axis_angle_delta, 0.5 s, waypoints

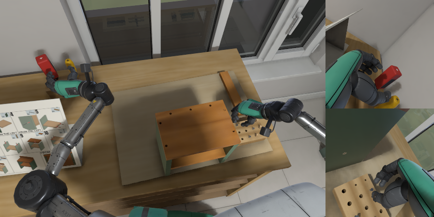R 506 -101 86, 0 0 -100, 60 80 0, 16, tips 15 31 124, 24 62 125, 6 63 125, -10 40 66, -21 39 59. L 569 594 233, 81 53 -24, 55 -83 0, 54, tips 15 -12 124, 21 -81 126, 4 -82 126, -13 -82 122, -28 -84 110. Base. Camera 78 174 880, 50 4 -87, 9 -100 1

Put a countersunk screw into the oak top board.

right position: 0.0 0.0 -2.6; rotation: -0.12 0.94 0.33 0.1; thumb: 0.0 -0.1 0.0; index: 0.0 0.1 0.1; middle: 0.0 0.0 0.0; ring: 0.0 0.0 0.0; little: 0.0 0.0 -0.1
left position: 0.0 0.0 0.0; gripper: 5.4; thumb: 0.0 0.0 0.0; index: 0.0 0.0 0.0; middle: 0.0 0.0 0.0; ring: 0.0 0.0 0.0
base: 0.0 0.0 0.0
